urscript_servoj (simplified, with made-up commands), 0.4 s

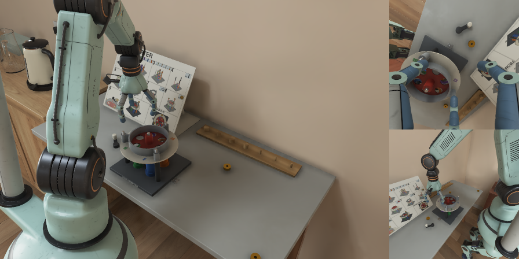R joints -30 14 113 -5 47 32, 365 208 186, 0 -1 -100, 100 1 0, 103, tips 0 -63 147, 50 29 147, -50 28 146. Torso joints 280. Base. Camera -310 -558 847, 64 48 -59, 61 -79 1
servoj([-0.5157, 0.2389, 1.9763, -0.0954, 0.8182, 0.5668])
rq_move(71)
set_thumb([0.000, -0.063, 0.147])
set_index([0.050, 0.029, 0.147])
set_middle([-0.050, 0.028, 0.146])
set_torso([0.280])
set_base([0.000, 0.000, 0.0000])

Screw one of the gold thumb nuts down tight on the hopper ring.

servoj([-0.5966, 0.4682, 1.8168, -0.0999, 0.7559, 0.3383])
rq_move(128)
set_thumb([0.000, -0.050, 0.147])
set_index([0.034, 0.019, 0.147])
set_middle([-0.033, 0.019, 0.146])
